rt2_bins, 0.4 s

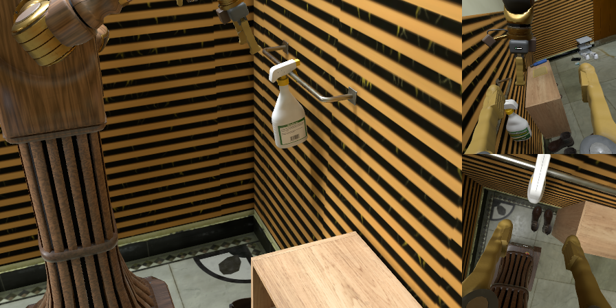R 551 -33 494, 38 0 -93, 0 -100 0, 70. L 471 171 580, -2 -99 -11, -100 3 -6, 100. Camera 69 -1327 946, 27 82 -50, 95 -32 -2

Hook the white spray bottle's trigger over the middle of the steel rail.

1 128 128 128 128 128 128 77 128 128 128 128 128 128 0
